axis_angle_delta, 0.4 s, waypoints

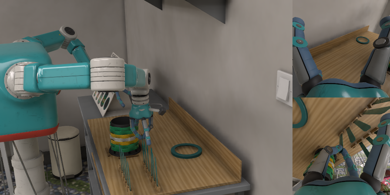R 402 -295 956, 1 0 -100, -100 9 -1, 0, tips 0 -5 123, 95 0 109, 0 6 123, -96 0 109. L 511 141 1012, 70 -70 -14, -43 -57 70, 126, tips 0 94 109, 92 0 111, 0 -94 110, -95 0 109. Base. Camera -1 -1533 1492, 31 91 -29, 94 -34 -4

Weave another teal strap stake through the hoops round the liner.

right position: -1.3 2.7 6.9; rotation: 0.03 -0.03 -1.00 1.4; gripper: 0.0; thumb: 0.0 0.6 -0.3; index: -0.8 0.0 0.7; middle: 0.0 -0.9 -0.5; ring: 0.8 0.0 0.6
left position: 0.0 0.0 0.0; thumb: 0.0 -0.1 0.0; index: 0.2 0.0 -0.1; middle: 0.0 0.0 0.0; ring: 0.1 0.0 0.0
base: 0.0 0.0 0.0
